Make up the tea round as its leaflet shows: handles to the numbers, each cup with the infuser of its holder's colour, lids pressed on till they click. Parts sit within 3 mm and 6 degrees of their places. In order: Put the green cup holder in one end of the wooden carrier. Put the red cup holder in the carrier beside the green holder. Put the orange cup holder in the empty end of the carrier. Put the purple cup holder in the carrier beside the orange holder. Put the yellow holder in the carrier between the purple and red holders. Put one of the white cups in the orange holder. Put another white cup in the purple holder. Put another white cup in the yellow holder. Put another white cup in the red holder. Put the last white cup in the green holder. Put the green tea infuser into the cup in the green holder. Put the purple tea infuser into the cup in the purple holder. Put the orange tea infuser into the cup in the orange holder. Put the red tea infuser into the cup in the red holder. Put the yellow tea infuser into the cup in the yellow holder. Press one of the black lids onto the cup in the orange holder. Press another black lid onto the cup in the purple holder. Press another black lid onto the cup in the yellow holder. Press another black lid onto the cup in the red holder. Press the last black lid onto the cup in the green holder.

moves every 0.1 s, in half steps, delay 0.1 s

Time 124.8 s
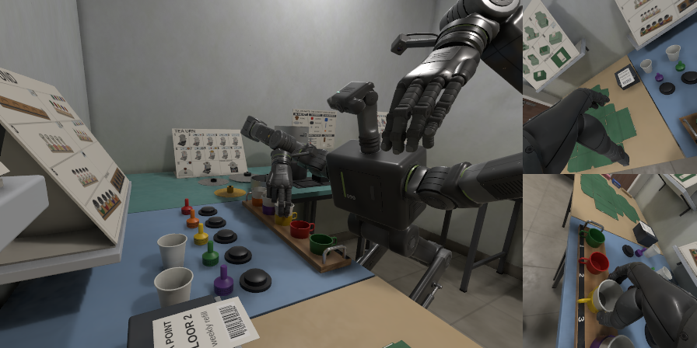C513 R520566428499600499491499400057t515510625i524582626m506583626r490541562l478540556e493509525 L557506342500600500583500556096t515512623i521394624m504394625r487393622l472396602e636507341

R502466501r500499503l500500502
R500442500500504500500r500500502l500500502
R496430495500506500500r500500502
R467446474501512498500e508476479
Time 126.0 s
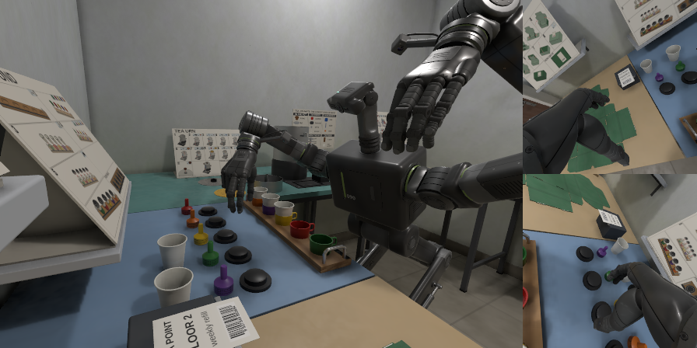C513 R486553399501600501464501407076t515501625i524592626m506593626r490540566l479539559e492505501 L557506341500600500583500556096t515512623i521394624m504394625r487393622l472396602e636507341

R409498426499520502500e505518412
R409498426499520502500e509526406
R409500426499520502500e516530398
R410506429498518503500e521540392
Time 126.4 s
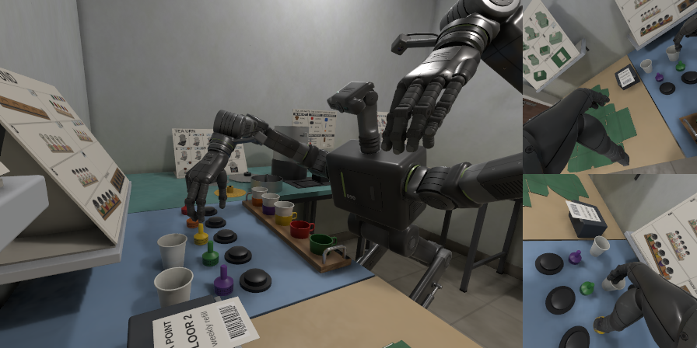C513 R467553383501600501452502412076t515501625i524592626m506593626r490540566l479539559e494509482 L557506341500600500583500556096t515512623i521394624m504394625r487393622l472396602e636508341

R419514436498518503500e529544392
R439526453499514502500
R463534472499510502500
R484526488499506502500
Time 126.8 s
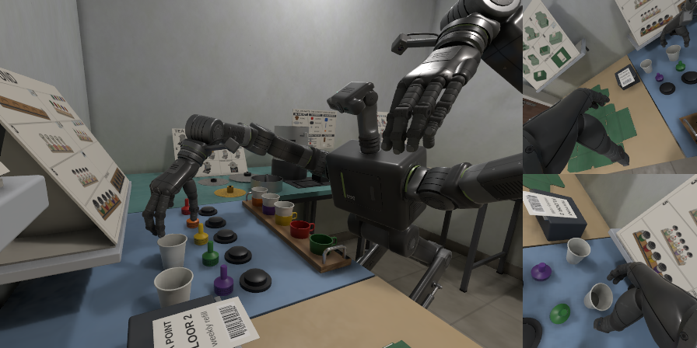C513 R455558373501600501444502417076t515501625i524592626m506593626r490540566l479539559e499517465 L557506341500600500583500556096t515512623i521394624m504394625r487393622l472396602e636507341

hold
R499496502
hold
hold
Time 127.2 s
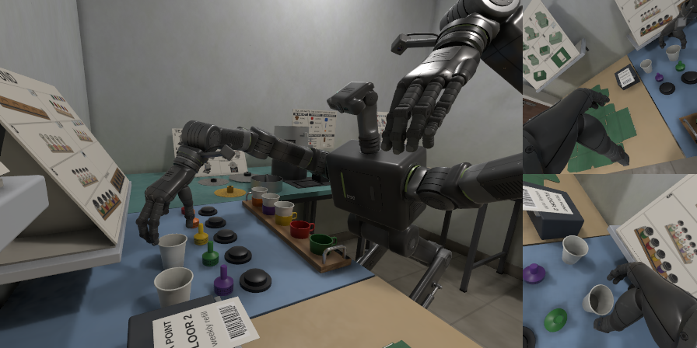C513 R453559372500600501442501418076t515501625i524592626m506593626r490540566l479539559e500518463 L557506342500600500583500556096t515512623i521394624m504394625r487393622l472396602e636507341

hold
R502522504t500504500i500496500m500496500
R502544504497500501500
R502550504i500496500m500496500
R501536503t500504500i500496500m500495500
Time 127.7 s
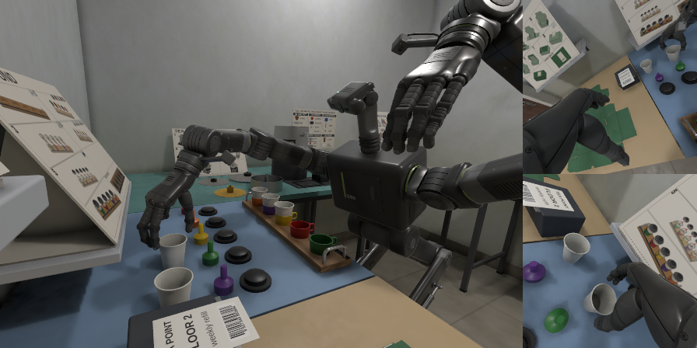C513 R454565372500600500442500418070t515504625i524588626m506589626r490540566l479539559e498521465 L557506341500600500583500556096t515512623i521394624m504394625r487393622l472396602e636507341

R501518503i500496500m500495500
Rt500504500i500496500m500495500
Rt500504500i500495500m500495500
Rt500504500i500495500m500494500
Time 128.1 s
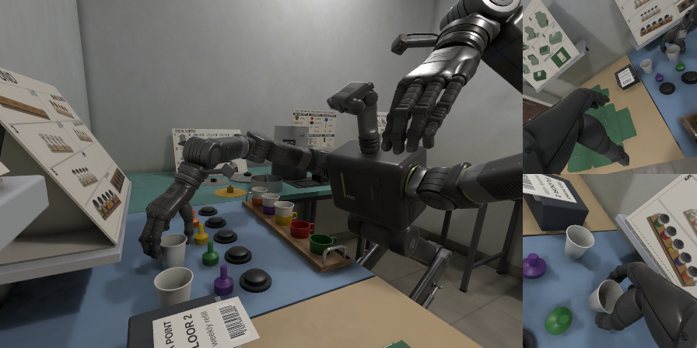C513 R454569372500600500442500418061t515508625i524584626m506584626r490540566l479539559e497522466 L557506341500600500583500556096t515512623i521394624m504394625r487393622l472396602e636507341

Rt500504500i500495500m500494500
Rt500504500i500495500m500494500
Rt500504500i500495500m500494500
Rt500504500i500494500m500494500
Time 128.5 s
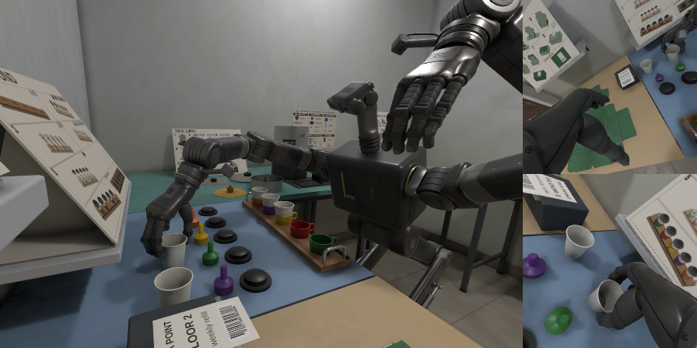C513 R453569372500600500442500418050t515512625i524578626m506577626r490540566l479539559e497522466 L557506341500600500583500556096t515512623i521394624m504394625r487393622l472396602e636507341

Rt500499500i500498500m500499499
R502496504t500505500m500498499r500500499
R502484504r500500497l500500498
R502470504t501506499i499498499m500497499
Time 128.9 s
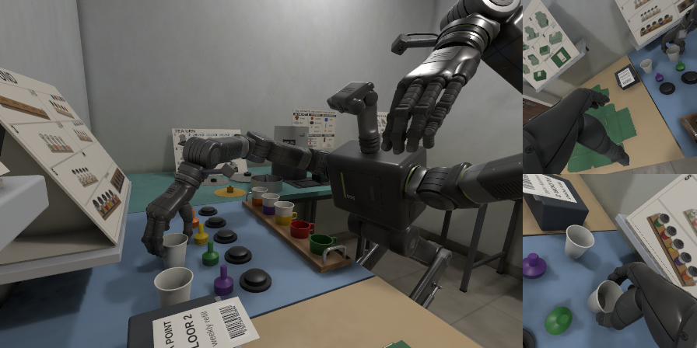C513 R454568372500600500442500418048t515512625i524576626m506575626r490540566l479539559e497522466 L557506341500600500583500556096t515512623i521394624m504394625r487393622l472396602e636507341

R509448508500496500500r500500497l500500497
R521432512500490500500r500501498l500501498e508466507
R544424524497484501500t500504500r500501498
R569432533498480499500i500498500l500501499
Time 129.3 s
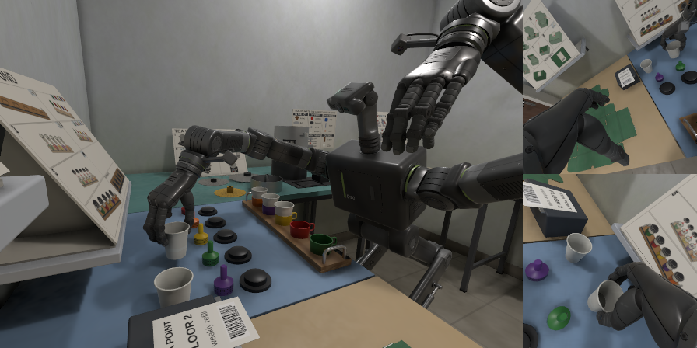C513 R456558373500600500446500416047t515513624i524575625m506575625r490541562l478540556e497515469 L557506341500600500583500556096t515512623i521394624m504394625r487393622l472396602e636507341

R588450544500476500500
R599470549500474500500e485468570
R604488552501474498500e487474569
R605496550501474498500e491480562
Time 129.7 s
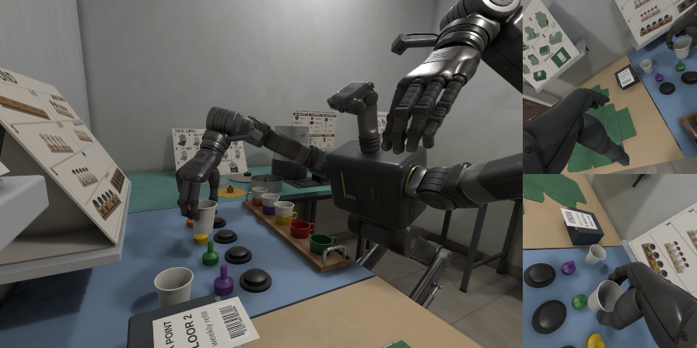C513 R476549383499600499463499407046t515514624i524575625m506574625r490541561l478540555e494507484 L557506342500600500583500556096t515512623i521394624m504394625r487393622l472396602e636507341

R605498550501474498500e493486556
R605500550499474497500t499504500i500498500m500497500r500500499e494490550
R605496550499474497500e497490545
R607500551501472498500e497494540
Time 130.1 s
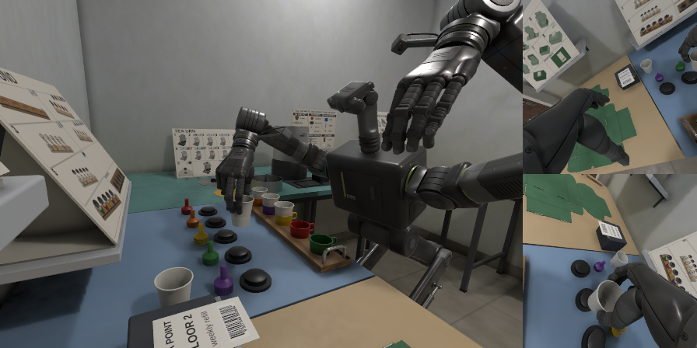C513 R495549391500600499478499403045t515514624i524575625m506574625r490541561l478540555e493504496 L557506342500600500583500556096t515512623i521394624m504394625r487393622l472396602e636507341

R602498551501474498500e500494532
R605498550501474498500e502492529
R599502549501474498500e501496522
R592504545500476500500e502496517
